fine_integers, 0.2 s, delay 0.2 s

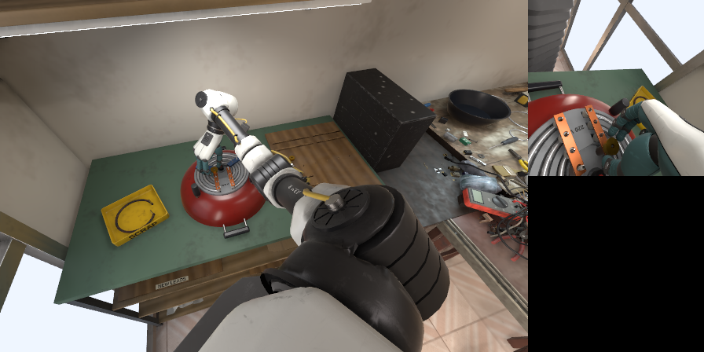R 499 -347 144, -1 0 -100, 0 100 0, 28, tips 15 25 124, 23 68 125, 6 68 125, -10 41 66, -21 39 59. Base. Head -51 51. Camera 40 -64 732, 40 -49 -78, -78 -63 0
49885,-34732,14395,54,-31357,10,2796,1501,2521,12413,2326,6817,12528,595,6817,12525,-979,4068,6574,-2146,3887,5915,0,0,0,-8902,8883

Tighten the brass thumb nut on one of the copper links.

49986,-34735,14318,-85,-31352,-10,1912,1501,2921,12413,2326,6317,12528,595,6317,12525,-981,4070,6560,-2100,3898,5861,14,-22,0,-8898,8883
